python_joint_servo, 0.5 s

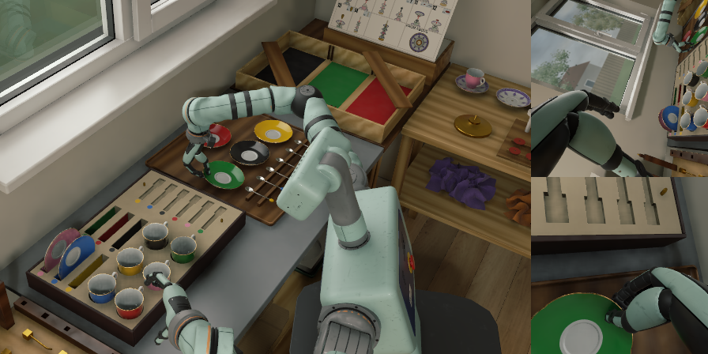R joints 96 93 -76 91 130 -96 35, 539 -420 35, -54 -14 -83, 80 20 -56, 0, tips 13 35 104, 19 45 105, 8 44 105. L joints 29 87 48 114 142 -81 -6, 471 310 330, 58 -26 -77, -31 81 -50, 81, tips 13 10 103, 18 -89 104, 3 -90 105. Torso joints 75. Camera 241 1026 1259, 7 -77 -64, -99 -15 7
right.servo_j([1.675, 1.621, -1.329, 1.591, 2.268, -1.677, 0.618])
right.gripper.move(0.000)
right.move_thumb(0.013, 0.035, 0.104)
right.move_index(0.019, 0.045, 0.105)
right.move_middle(0.008, 0.044, 0.105)
left.servo_j([0.504, 1.519, 0.838, 1.983, 2.480, -1.406, -0.098])
left.gripper.move(0.081)
left.move_thumb(0.013, 0.010, 0.103)
left.move_index(0.018, -0.089, 0.104)
left.move_middle(0.003, -0.090, 0.105)
torso.move(0.075)

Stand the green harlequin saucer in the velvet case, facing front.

right.servo_j([1.810, 1.605, -1.283, 1.562, 2.357, -1.835, 0.748])
right.move_thumb(0.016, 0.058, 0.093)
right.move_index(0.017, 0.034, 0.100)
right.move_middle(0.004, 0.032, 0.099)
left.servo_j([0.503, 1.518, 0.839, 1.984, 2.480, -1.407, -0.098])
left.move_middle(0.003, -0.089, 0.105)
